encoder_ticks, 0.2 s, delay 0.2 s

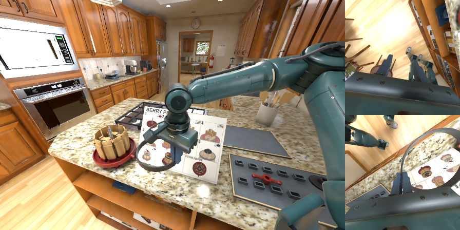R joints 127 37 -114 120 115 -76 -51, 362 -123 220, -1 0 -100, 83 56 -1, 4. L joints 105 80 -82 105 -82 112 -145, 377 425 270, -1 1 -100, 15 -99 -2, 52. Torso joints 485. Base. Camera 116 -28 525, 83 -28 -48, -31 -95 0
3488,2465,746,3409,3362,1183,1473,4,3247,2953,1110,3239,1120,3325,402,52,485,0,0,2048

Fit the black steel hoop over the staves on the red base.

3491,2469,747,3415,3360,1185,1475,0,3248,2954,1110,3242,1121,3325,404,52,485,54,59,1966
